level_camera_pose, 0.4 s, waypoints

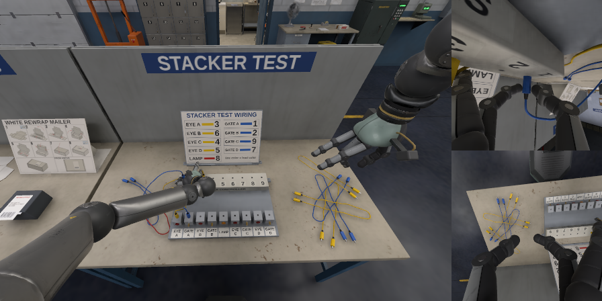R 345 356 307, 0 100 0, -100 0 0, 23, tips 0 -21 145, 23 103 129, 0 19 146, -23 103 129. L -209 715 524, -57 56 61, -73 0 -68, 14, tips 0 17 144, 23 -92 137, 0 -15 146, -23 -95 136. Base. Head 0 45. Camera 792, 0 71 70, 100 0 0
R586589327500600500400500500023t500500500i500500500m500500500r500500500 L448679381443556561427500432014t500500500i500500500m500500500r500500500 B500500500 E500500

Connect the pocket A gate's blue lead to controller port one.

Rt500500499 L449677380444558560427499432024t500504500i500482483m500495500r500492494
